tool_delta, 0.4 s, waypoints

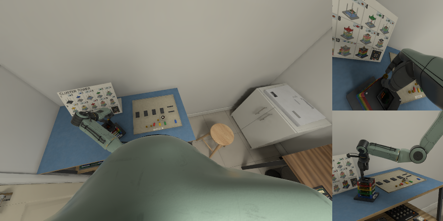R -460 782 409, 1 100 -1, 30 1 95, 11, tips 20 35 148, 21 77 150, 8 53 86, -13 49 78. Base. Camera 941, 0 85 53, 100 0 0

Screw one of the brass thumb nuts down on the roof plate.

R500500500499501432501t500500500i500501500m500500503r500500501 B500500500
